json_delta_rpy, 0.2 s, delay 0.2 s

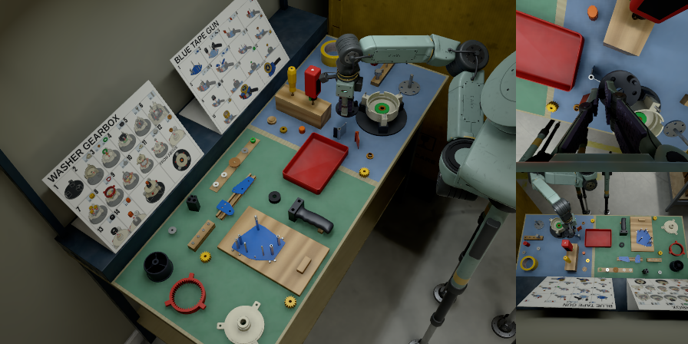R 638 -88 124, 0 0 -100, 31 -95 0, 9. Base. Camera 131 942 1343, 40 -44 -80, -82 -56 -10

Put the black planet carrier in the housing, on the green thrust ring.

{"arm": {"position": {"x": -8.6, "y": -11.4, "z": 1.8}, "rotation": {"roll": 0.1, "pitch": 0.0, "yaw": -1.8}, "grip": 0.00}, "base": {"forward": 0.1, "left": 0.4, "turn_left": 0.0}}
